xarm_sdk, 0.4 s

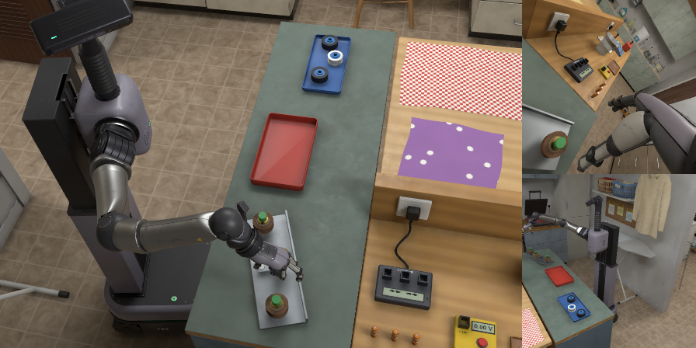R 504 -500 1130, 1 -3 -100, 96 -27 2, 81, tips 13 -11 103, 20 89 104, 5 90 105, -8 34 56. Base. Camera 560 -1156 2381, -6 60 -80, 100 1 -7
arm.set_servo_cartesian([503.6, -500.0, 1130.0, 179.1, 1.3, 74.4])
arm.set_gripper_position(850)
arm.move_thumb(12.6, -10.6, 103.2)
arm.move_index(19.9, 88.9, 104.3)
arm.move_middle(5.3, 89.6, 105.3)
arm.move_ring(-8.3, 34.0, 55.5)
base.move(0.0, 0.0, 0.0)

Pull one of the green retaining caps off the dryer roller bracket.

arm.set_servo_cartesian([493.7, -505.4, 1130.1, 179.9, 0.0, 74.4])
arm.move_thumb(12.5, -10.3, 103.3)
arm.move_middle(4.8, 89.6, 105.3)
arm.move_ring(-8.0, 34.0, 55.7)
